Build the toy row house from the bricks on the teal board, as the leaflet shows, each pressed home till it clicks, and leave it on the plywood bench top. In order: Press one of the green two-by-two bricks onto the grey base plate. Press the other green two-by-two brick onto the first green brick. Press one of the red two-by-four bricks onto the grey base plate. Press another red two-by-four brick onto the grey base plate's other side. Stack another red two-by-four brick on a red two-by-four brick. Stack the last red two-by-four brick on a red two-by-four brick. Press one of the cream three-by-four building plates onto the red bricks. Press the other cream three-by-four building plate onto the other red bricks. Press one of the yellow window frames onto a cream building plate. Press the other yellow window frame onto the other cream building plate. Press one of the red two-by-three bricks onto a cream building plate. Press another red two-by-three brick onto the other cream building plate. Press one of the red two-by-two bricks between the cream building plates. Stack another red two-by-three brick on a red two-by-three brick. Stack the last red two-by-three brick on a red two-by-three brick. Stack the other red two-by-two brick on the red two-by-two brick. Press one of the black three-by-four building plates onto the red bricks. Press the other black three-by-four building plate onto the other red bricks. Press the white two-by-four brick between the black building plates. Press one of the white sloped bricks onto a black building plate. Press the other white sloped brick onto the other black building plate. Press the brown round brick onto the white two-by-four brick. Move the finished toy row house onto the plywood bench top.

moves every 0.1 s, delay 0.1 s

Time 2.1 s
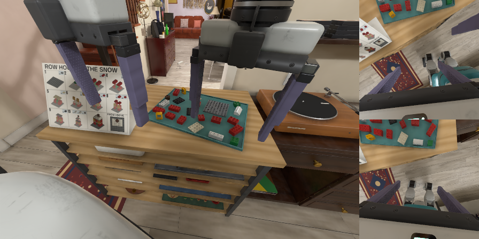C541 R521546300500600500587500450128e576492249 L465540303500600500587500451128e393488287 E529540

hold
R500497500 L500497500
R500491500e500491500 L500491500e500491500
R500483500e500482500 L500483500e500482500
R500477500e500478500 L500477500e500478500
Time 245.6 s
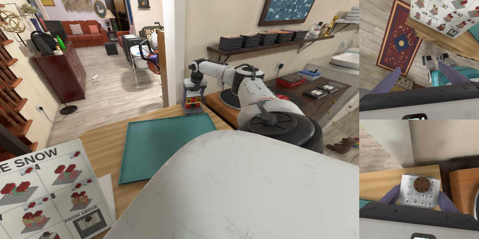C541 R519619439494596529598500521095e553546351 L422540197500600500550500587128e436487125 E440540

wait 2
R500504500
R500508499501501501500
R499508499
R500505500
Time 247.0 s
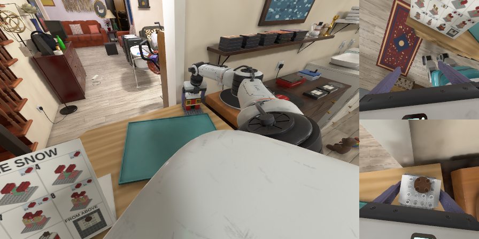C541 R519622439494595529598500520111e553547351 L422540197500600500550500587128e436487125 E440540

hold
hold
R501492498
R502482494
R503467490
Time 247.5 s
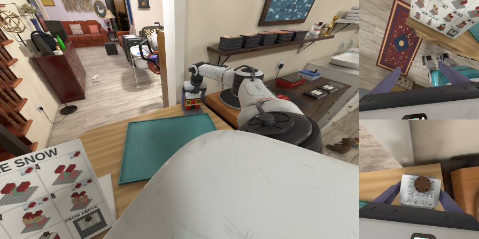C541 R519620438494595529598500520111e556545350 L422540197500600500550500587128e437487124 E440540

R503456486
R503450485
R503448486500499500517
R502448490
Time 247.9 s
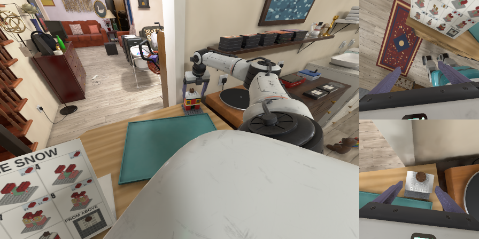C541 R520600432494595530598500520111e564538348 L422540197500600500550500587128e436487125 E440540

R501451495
R500463498
R500477500
R500489500
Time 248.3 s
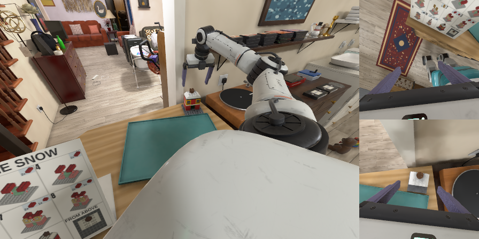C541 R521581430493595530598500521128e563537348 L422540197500600500550500587128e437487125 E440540

hold
hold
hold
hold
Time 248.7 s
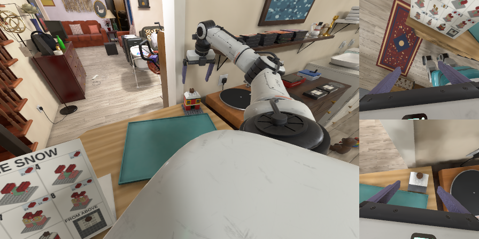C541 R521580430493595530598500521128e562537348 L422540197500600500550500587128e436487125 E440540

hold
hold
hold
hold
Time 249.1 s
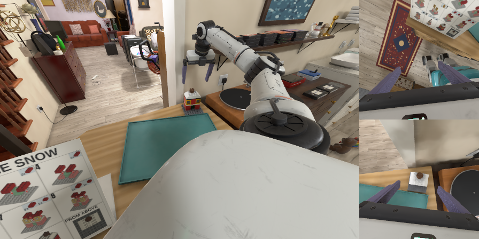C541 R521580430493595530598500521128e562537348 L422540197500600500550500587128e436487125 E440540

hold
hold
hold
hold
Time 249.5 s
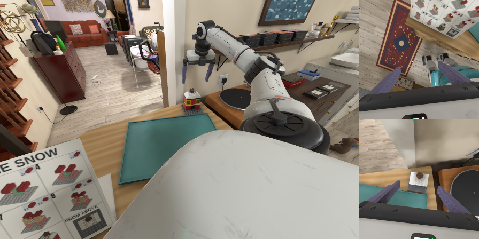C541 R521580430493595530598500521128e562537348 L422540197500600500550500587128e436487125 E440540

done
